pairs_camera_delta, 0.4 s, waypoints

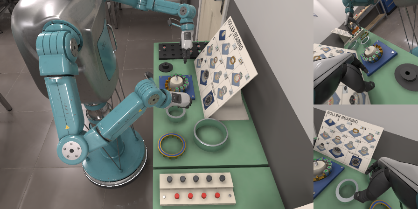R 84 3 880, 3 28 96, 100 -3 -3, 42, tips 15 7 124, 15 86 125, 7 44 74. L 143 -238 1147, 3 66 75, -6 -74 67, 19, tips 15 -23 124, 16 -70 126, 6 -43 74. Base. Camera 1637, -4 -66 -75

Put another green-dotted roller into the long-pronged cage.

R: grip=-1 thumb thumb_x=+0 thumb_y=+0 thumb_z=+0 index index_x=+0 index_y=+0 index_z=+0 middle middle_x=+0 middle_y=+0 middle_z=-1 | L: position x=+69 y=-70 z=+59 rotation rx=-0.9 ry=-17.3 rz=-19.9 grip=+1 thumb thumb_x=+0 thumb_y=+0 thumb_z=+0 index index_x=+0 index_y=+0 index_z=+0 middle middle_x=+0 middle_y=+0 middle_z=+0
